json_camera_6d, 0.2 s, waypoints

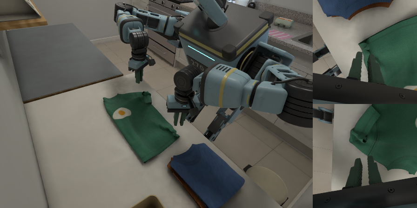R -88 -124 955, -5 76 65, -50 54 -68, 13. L 89 72 745, -7 76 65, -100 -1 -9, 13. Base. Camera 626, 6 -76 -65
{"right": {"position": [-0.088, -0.124, 0.955], "rotation": [0.866, 0.360, -0.348, -0.497, 0.544, -0.676], "gripper": 0.013}, "left": {"position": [0.089, 0.072, 0.745], "rotation": [0.067, 0.651, -0.756, -0.996, -0.006, -0.094], "gripper": 0.013}, "base": [0.000, 0.000, 0.000]}

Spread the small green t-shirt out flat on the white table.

{"right": {"position": [-0.101, -0.122, 0.952], "rotation": [0.809, 0.414, -0.418, -0.586, 0.503, -0.636], "gripper": 0.013}, "left": {"position": [0.082, 0.076, 0.741], "rotation": [0.186, 0.644, -0.742, -0.980, 0.070, -0.185], "gripper": 0.013}, "base": [0.000, 0.000, 0.000]}
